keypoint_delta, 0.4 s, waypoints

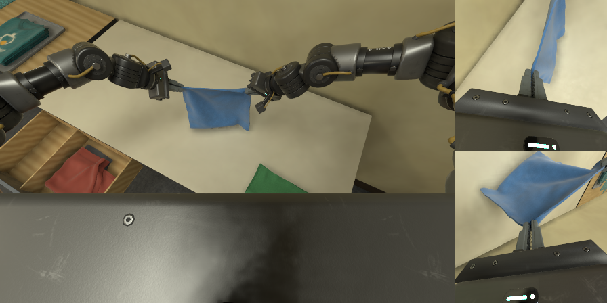R 79 560 490, -46 75 47, -83 -56 8, 4. L -176 559 506, 52 75 41, 8 43 -90, 4. Base. Head 0 66. Camera 997, 0 91 41, 100 0 0

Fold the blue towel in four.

R480527456514504504505501505 L489528455492505503491500510 B500500500 E501500
